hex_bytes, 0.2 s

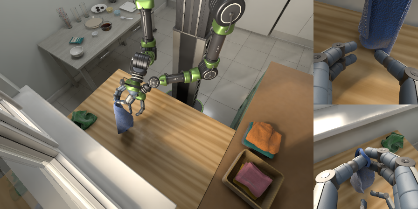R -249 690 462, -76 56 -33, -47 -13 87, 0, tips 0 -6 142, 12 7 145, -12 7 144. L -207 913 511, -30 46 -84, -94 0 34, 28, tips 0 23 145, 12 -22 147, -12 -22 147. Base. Camera 1833, -6 85 53, 100 7 0

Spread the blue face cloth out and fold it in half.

800800800800800800FFF800800800800800800800800800800800800800800800C83800800800800800800800800800800800800
